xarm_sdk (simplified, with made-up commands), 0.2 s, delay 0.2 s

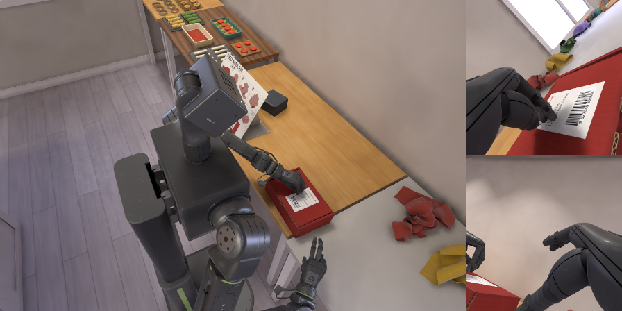R 331 -228 968, 63 69 -36, 38 13 92, 81, tips 13 -11 103, 20 88 105, 5 90 105, -8 34 56, -18 33 50. L 446 1 920, 33 -37 -87, -58 65 -50, 0, tips 10 -50 97, 17 -34 102, 2 -42 105, -10 -42 102, -23 -44 92. Base. Camera -66 -435 1884, 28 58 -77, 90 -43 1
right.set_servo_cartesian([330.9, -227.9, 967.8, 111.3, -10.7, 133.6])
right.set_gripper_position(850)
right.move_thumb(12.7, -10.7, 103.2)
right.move_index(20.3, 88.0, 104.7)
right.move_middle(5.0, 89.7, 105.5)
right.move_ring(-8.3, 33.9, 55.8)
right.move_little(-18.1, 33.1, 50.0)
left.set_servo_cartesian([445.6, 0.6, 919.8, -150.2, 0.0, -138.4])
left.set_gripper_position(0)
left.move_thumb(10.3, -50.1, 97.2)
left.move_index(16.6, -34.5, 102.1)
left.move_middle(2.2, -42.1, 105.2)
left.move_ring(-10.1, -41.7, 101.8)
left.move_little(-23.3, -43.7, 91.9)
base.move(0.0, 0.0, 0.0)

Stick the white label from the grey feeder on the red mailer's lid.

right.set_servo_cartesian([330.6, -228.1, 967.8, 111.3, -10.6, 133.6])
right.move_thumb(13.2, -11.4, 102.8)
right.move_index(20.3, 89.0, 104.7)
right.move_middle(5.0, 89.9, 105.4)
right.move_ring(-8.3, 33.9, 55.6)
right.move_little(-17.9, 33.1, 50.1)
left.set_servo_cartesian([449.0, 1.9, 927.3, -150.2, 0.0, -138.3])
left.move_thumb(16.9, -66.4, 86.1)
left.move_index(16.3, -22.7, 95.5)
left.move_middle(4.4, -30.8, 98.6)
left.move_ring(-10.1, -42.0, 101.9)
left.move_little(-23.3, -44.2, 92.0)
base.move(-0.1, 0.0, 0.0)
